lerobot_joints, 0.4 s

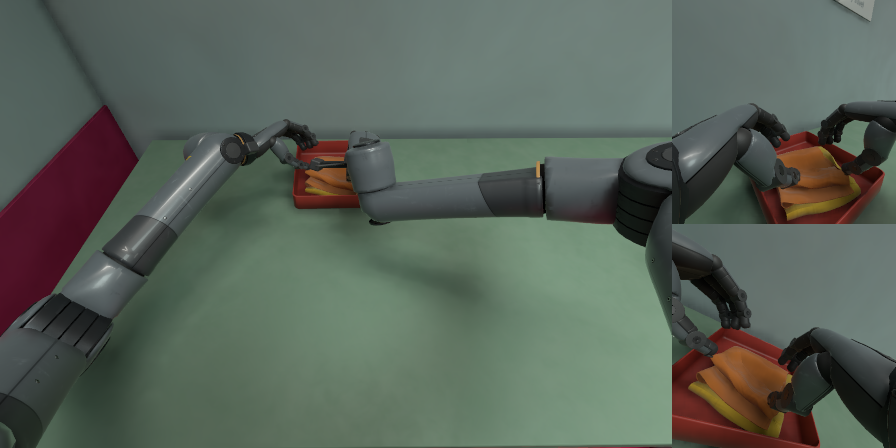R joints 79 45 -96 95 18 -59 114, 705 -39 85, 39 10 -92, 91 -17 37, 44, tips 17 17 124, 26 77 125, 6 77 125, -15 77 121. L joints 38 32 -26 84 73 -37 14, 723 65 105, 12 -73 -67, -91 19 -37, 44, tips 17 -17 124, 26 -77 125, 6 -77 124, -15 -77 121. Torso joints 585. Base. Head 0 49. Camera 129 0 537, 66 0 -75, 0 -100 0
{"right_j1.pos": 78.9, "right_j2.pos": 45.1, "right_j3.pos": -96.1, "right_j4.pos": 95.3, "right_j5.pos": 17.7, "right_j6.pos": -59.4, "right_j7.pos": 114.5, "right_grip.pos": 46, "right_thumb_x.pos": 17.1, "right_thumb_y.pos": 16.7, "right_thumb_z.pos": 123.5, "right_index_x.pos": 26.3, "right_index_y.pos": 77.1, "right_index_z.pos": 124.9, "right_middle_x.pos": 5.6, "right_middle_y.pos": 77.2, "right_middle_z.pos": 124.8, "right_ring_x.pos": -15.3, "right_ring_y.pos": 77.0, "right_ring_z.pos": 120.9, "left_j1.pos": 37.8, "left_j2.pos": 32.4, "left_j3.pos": -26.1, "left_j4.pos": 83.8, "left_j5.pos": 73.3, "left_j6.pos": -36.6, "left_j7.pos": 14.0, "left_grip.pos": 46, "left_thumb_x.pos": 16.6, "left_thumb_y.pos": -16.7, "left_thumb_z.pos": 123.8, "left_index_x.pos": 26.3, "left_index_y.pos": -76.9, "left_index_z.pos": 124.7, "left_middle_x.pos": 5.6, "left_middle_y.pos": -77.2, "left_middle_z.pos": 124.5, "left_ring_x.pos": -15.3, "left_ring_y.pos": -77.1, "left_ring_z.pos": 121.5, "t1.pos": 584.7, "forward.pos": 0.0, "left.pos": 0.0, "turn_left.pos": 0.0, "pan.pos": -0.1, "tilt.pos": 48.7}

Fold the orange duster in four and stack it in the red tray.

{"right_j1.pos": 82.3, "right_j2.pos": 43.1, "right_j3.pos": -94.7, "right_j4.pos": 92.9, "right_j5.pos": 29.4, "right_j6.pos": -61.6, "right_j7.pos": 107.7, "right_grip.pos": 46, "right_thumb_x.pos": 17.1, "right_thumb_y.pos": 16.1, "right_thumb_z.pos": 123.5, "right_index_x.pos": 26.0, "right_index_y.pos": 77.5, "right_index_z.pos": 124.5, "right_middle_x.pos": 5.6, "right_middle_y.pos": 77.2, "right_middle_z.pos": 124.5, "right_ring_x.pos": -15.4, "right_ring_y.pos": 77.0, "right_ring_z.pos": 120.9, "left_j1.pos": 38.0, "left_j2.pos": 37.6, "left_j3.pos": -24.1, "left_j4.pos": 88.4, "left_j5.pos": 72.8, "left_j6.pos": -43.7, "left_j7.pos": 21.9, "left_grip.pos": 46, "left_thumb_x.pos": 16.5, "left_thumb_y.pos": -16.8, "left_thumb_z.pos": 123.8, "left_index_x.pos": 26.1, "left_index_y.pos": -76.7, "left_index_z.pos": 124.6, "left_middle_x.pos": 5.6, "left_middle_y.pos": -77.3, "left_middle_z.pos": 124.5, "left_ring_x.pos": -15.4, "left_ring_y.pos": -77.2, "left_ring_z.pos": 121.4, "t1.pos": 584.6, "forward.pos": 0.2, "left.pos": 0.0, "turn_left.pos": 0.0, "pan.pos": -0.1, "tilt.pos": 48.7}
